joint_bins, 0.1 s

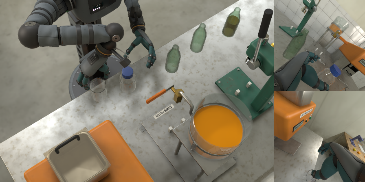R joints 130 35 -113 110 -74 114 -21, 383 -202 1105, 6 2 -100, -8 -100 -3, 64, tips 15 7 124, 24 86 125, 6 86 125, -10 40 66, -21 39 59. L joints -45 13 -17 135 9 -9 71, 314 29 932, 48 -85 -21, -87 -49 0, 90, tips 15 6 124, 21 -99 126, 4 -99 125, -12 -100 122, -28 -99 105. Torso joints 744. Camera 948 -432 2271, -35 25 -90, 57 82 1

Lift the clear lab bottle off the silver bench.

128 122 124 123 131 128 128 170 128 128 128 128 128 128 128 128 128 128 128 128 128 128 128 128 128 128 128 128 128 128 239 128 128 128 128 128 128 128 128 128 128 128 128 128 128 128 128
